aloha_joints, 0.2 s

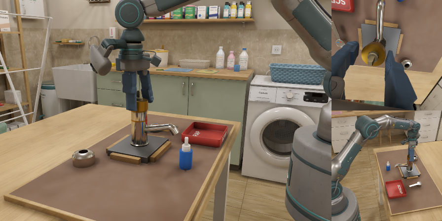R joints -38 40 72 0 69 35, 549 401 160, -1 0 -100, -5 100 0, 66. Torso joints 159. Camera 49 972 354, 54 -80 -26, -83 -56 1
[-0.657, 0.695, 1.250, 0.003, 1.198, 0.610, 0.73, 0.159]

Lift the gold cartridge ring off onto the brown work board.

[-0.643, 0.713, 1.218, 0.001, 1.205, 1.042, 0.73, 0.159]
